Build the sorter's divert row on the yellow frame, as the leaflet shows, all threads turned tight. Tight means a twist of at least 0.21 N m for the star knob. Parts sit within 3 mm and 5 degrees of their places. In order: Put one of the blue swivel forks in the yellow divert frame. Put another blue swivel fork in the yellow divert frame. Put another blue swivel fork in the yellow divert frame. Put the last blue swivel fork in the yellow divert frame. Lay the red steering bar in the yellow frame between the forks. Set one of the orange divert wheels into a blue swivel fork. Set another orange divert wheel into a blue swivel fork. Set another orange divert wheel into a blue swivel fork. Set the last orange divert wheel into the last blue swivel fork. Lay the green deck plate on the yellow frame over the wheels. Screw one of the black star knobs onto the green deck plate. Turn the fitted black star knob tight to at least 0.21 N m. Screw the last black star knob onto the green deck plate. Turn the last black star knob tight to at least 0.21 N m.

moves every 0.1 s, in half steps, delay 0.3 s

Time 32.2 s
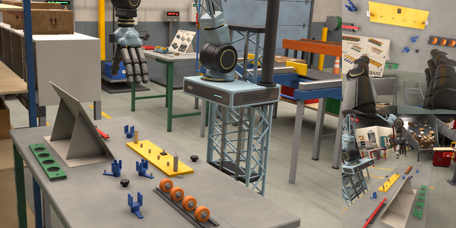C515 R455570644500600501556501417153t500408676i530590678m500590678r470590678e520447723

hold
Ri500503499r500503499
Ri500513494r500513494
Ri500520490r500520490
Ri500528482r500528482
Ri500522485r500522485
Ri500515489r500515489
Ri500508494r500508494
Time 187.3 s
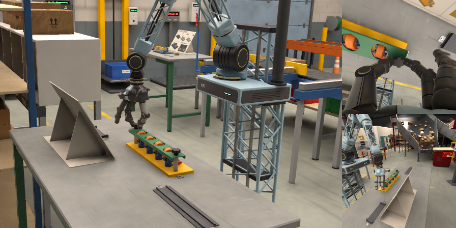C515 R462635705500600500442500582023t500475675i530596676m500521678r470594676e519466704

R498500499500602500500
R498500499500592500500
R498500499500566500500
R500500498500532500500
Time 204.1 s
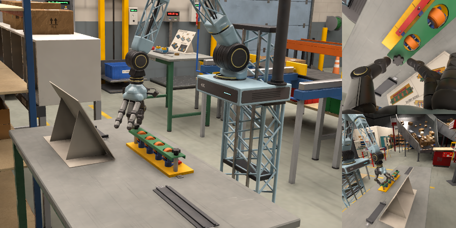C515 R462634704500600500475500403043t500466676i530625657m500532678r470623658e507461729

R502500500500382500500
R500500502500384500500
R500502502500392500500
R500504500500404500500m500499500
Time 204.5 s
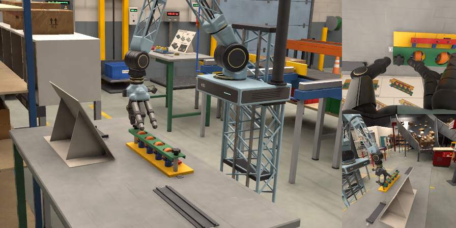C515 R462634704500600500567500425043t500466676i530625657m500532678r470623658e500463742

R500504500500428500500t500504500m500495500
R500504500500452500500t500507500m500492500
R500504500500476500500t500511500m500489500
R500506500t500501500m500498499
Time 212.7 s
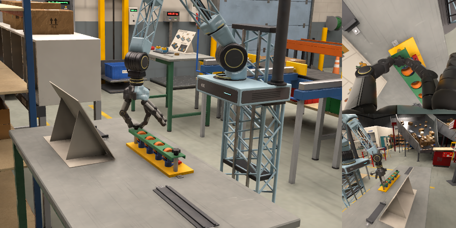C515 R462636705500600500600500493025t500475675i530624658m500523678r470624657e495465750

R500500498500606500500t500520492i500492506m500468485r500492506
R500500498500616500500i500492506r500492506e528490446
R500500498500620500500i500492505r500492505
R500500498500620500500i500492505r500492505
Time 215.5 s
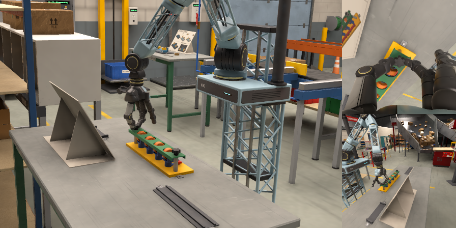C515 R462636705500600500560500580022t500477675i530599675m500522677r470598676e528475685

Rt500515493m500474489r500500499
Rt500506498m500490497r500500499
R498496499t500499500m500500501r500501500
Rm500499500r500501500
R500496500t500499500m500499499
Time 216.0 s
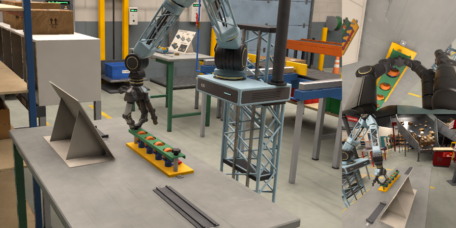C515 R462636705500600500563500578022t500477675i530599675m500523678r470597675e529475684

R502496500t500499500m500499499
R502492500t500497500m500500499
R502484501t500498500m500499499
R505470503t500495500i500503498m500502499r500503498
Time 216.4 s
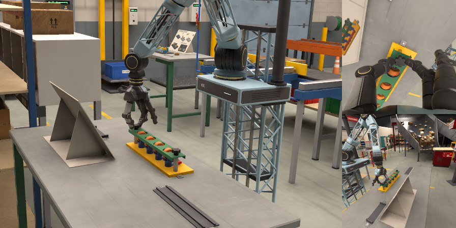C515 R461635705500600500563500578027t500476675i530599675m500526679r470598675e529475685

R510454506t500491500i500514492m500507499r500515491
R524426515t500488500i500519487m500511500r500520487
R536404520500500500500t500487500i500518488m500512500r500519487
R541396525t500487501m500512501r500513490e590436558
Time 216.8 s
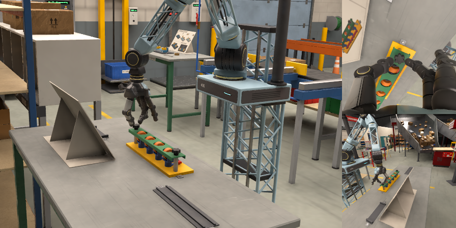C515 R462629705500600500563500578033t500472675i530603673m500528678r470602673e534471687

R539406524t500488500i500508493m500511500r500508493e584446558
R529430518i500508493m500507500r500505496e565462546
R519452512t500495500i500505496
R510476506i500503497r500502499
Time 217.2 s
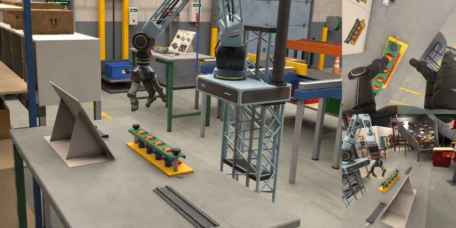C515 R470610710499600499563501578062t500457676i530618663m500542678r470621660e550458699

Ri500504496
R500500500
Rr500501499
hold
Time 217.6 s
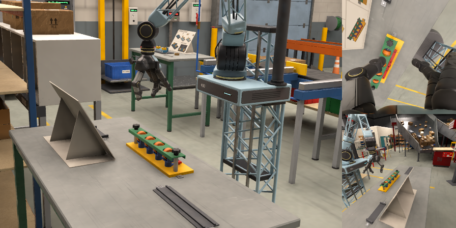C515 R473603711500600500563500578070t500453676i530622660m500545678r470624658e556455704

hold
hold
hold
hold
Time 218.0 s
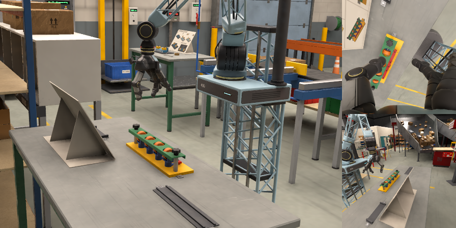C515 R473603711500600500563500578070t500453676i530624657m500545678r470623658e556455704

hold
hold
hold
hold
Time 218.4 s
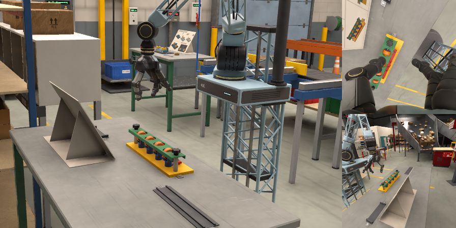C515 R473603711500600500563500578070t500453676i530624657m500545678r470623658e556455704

hold
hold
hold
hold
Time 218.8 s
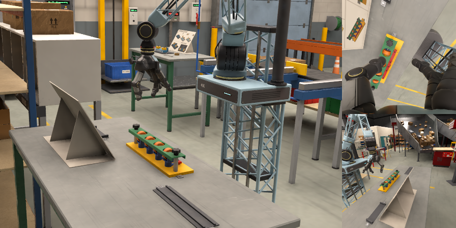C515 R473603711500600500563500578070t500453676i530624657m500545678r470623658e556455704

done
